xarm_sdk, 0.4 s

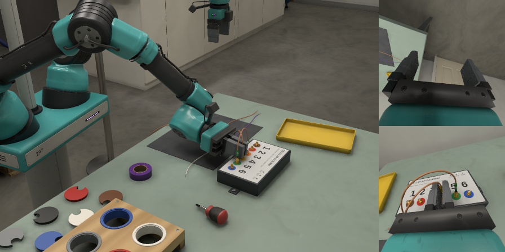R 817 -87 64, 97 -21 -12, -21 -98 0, 7. L 534 441 201, 0 0 -100, 0 100 0, 94. Camera 1147 -1067 684, -39 79 -47, 90 43 -2
right.set_servo_cartesian([817.4, -86.5, 63.9, 179.4, -83.3, -11.8])
right.set_gripper_position(65)
left.set_servo_cartesian([534.4, 440.9, 201.1, -180.0, 0.0, 179.9])
left.set_gripper_position(850)

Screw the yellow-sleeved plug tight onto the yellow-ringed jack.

right.set_servo_cartesian([816.3, -85.5, 62.7, 180.8, -82.9, -38.8])
right.set_gripper_position(204)
left.set_servo_cartesian([534.5, 440.5, 201.2, -180.0, 0.0, 180.0])
